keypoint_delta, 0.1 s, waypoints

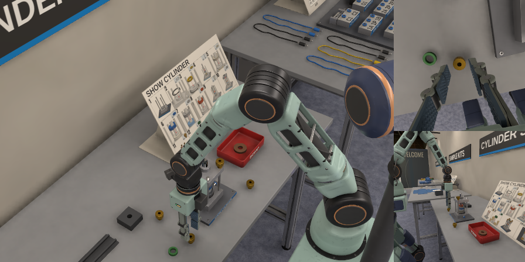R -29 1224 924, 1 100 0, 57 -1 82, 37. Camera 1289, -1 67 74, 100 1 0

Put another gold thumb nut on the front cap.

R501504500497500501498500500
